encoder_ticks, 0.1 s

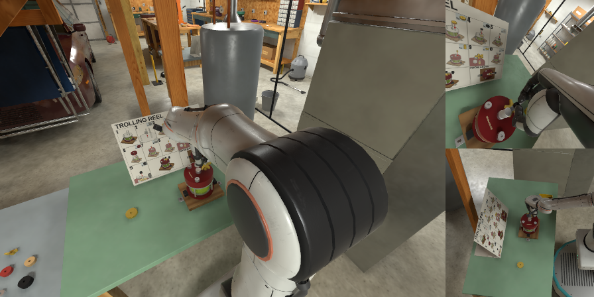R joints 7 -6 122 -57 56 64, 530 -158 186, 1 -2 -100, 48 -88 2, 1, tips 24 50 155, 26 81 157, 9 64 90, -14 60 80, -31 59 72. Torso joints 444. Base. Camera 11 108 722, 64 -43 -63, -56 -83 0
2129,1979,3438,1398,2682,2776,1,24,50,155,26,81,157,9,64,90,-14,60,80,-31,59,72,444,0,0,2048

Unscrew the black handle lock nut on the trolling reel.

2087,2051,3348,1333,2904,2904,6,24,45,155,26,85,157,9,64,93,-14,60,83,-31,58,75,444,0,0,2048
